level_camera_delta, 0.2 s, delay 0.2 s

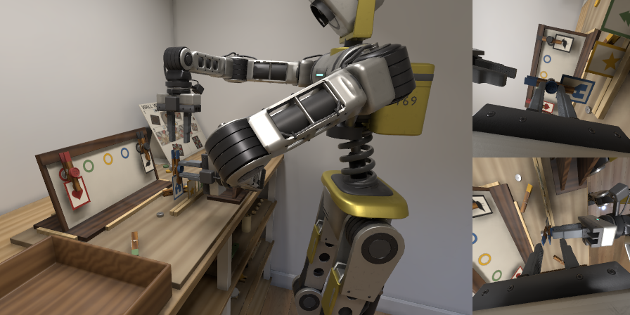R -154 176 804, -1 100 -5, 95 -1 -31, 34. L -142 263 792, -91 5 41, 5 100 -1, 23. Base. Camera 406, 1 27 96, 100 -2 0

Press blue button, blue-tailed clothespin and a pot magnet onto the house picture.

R509475579479492514500 L427474547496500489477 B500500500
